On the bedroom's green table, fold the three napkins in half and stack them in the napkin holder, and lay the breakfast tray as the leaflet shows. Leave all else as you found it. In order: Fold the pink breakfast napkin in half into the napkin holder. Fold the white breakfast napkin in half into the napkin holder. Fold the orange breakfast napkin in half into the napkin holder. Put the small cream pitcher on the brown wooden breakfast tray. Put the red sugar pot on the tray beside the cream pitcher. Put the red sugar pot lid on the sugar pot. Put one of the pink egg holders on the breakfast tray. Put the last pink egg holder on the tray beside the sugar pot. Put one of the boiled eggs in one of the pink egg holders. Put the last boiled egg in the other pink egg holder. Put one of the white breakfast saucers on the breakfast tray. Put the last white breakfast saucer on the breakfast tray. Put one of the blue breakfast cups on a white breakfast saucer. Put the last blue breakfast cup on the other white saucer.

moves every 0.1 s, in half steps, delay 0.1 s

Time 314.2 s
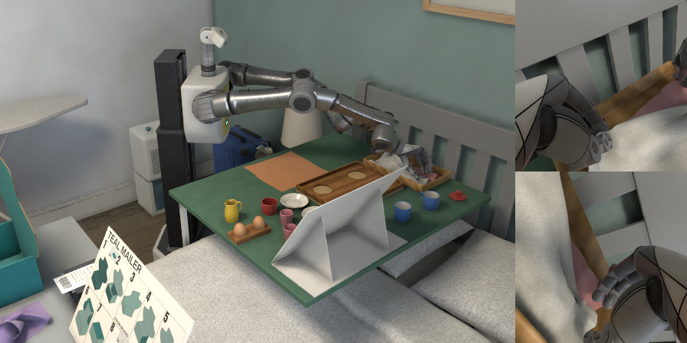C528 R658736684545583466576485563037t514525634i525577636m507577636r488578631e541660702 L639733726523592468406513470000t519448631i522435636m506442634r489444632e552680810

R498504501 Lt503472483
R497506503 Lt503472483
R497506503 Lt503472483
R497504503 Lt503472483
R496504501 Lt503472483
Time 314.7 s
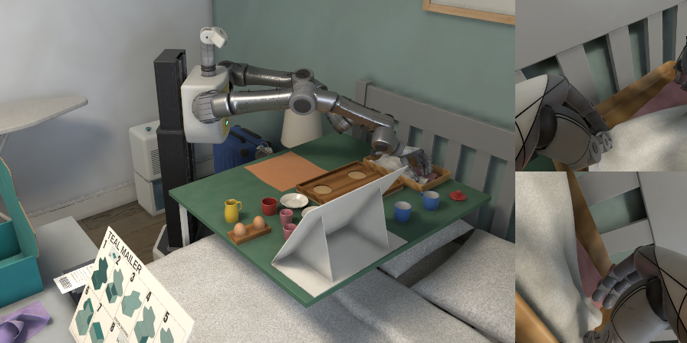C528 R658738684545583466576485563037t514525634i525577636m507577636r488578631e542662702 L638733726523592468406513470000t519448631i522435636m506442634r489444632e552680810

R496506501 Lt503472483
R496504501 Lt503472483
R497502503 Lt503472483
Lt503472483
Lt503472483
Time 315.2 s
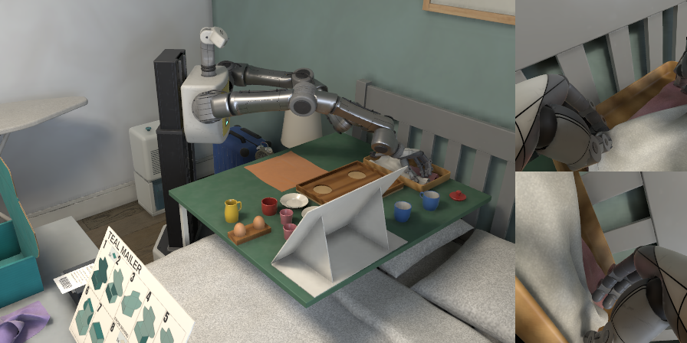C528 R658739684545583466576485563037t514525634i525577636m507577636r488578631e542662702 L638733726523592468406513470000t519448631i522435636m506442634r489444632e552680810

Lt503472483
Lt503472483
R498500501t500499500 Lt503472483
R498502499 Lt503472483
R498502499 Lt503472483
Lt503472483
R498502501 Lt503472483
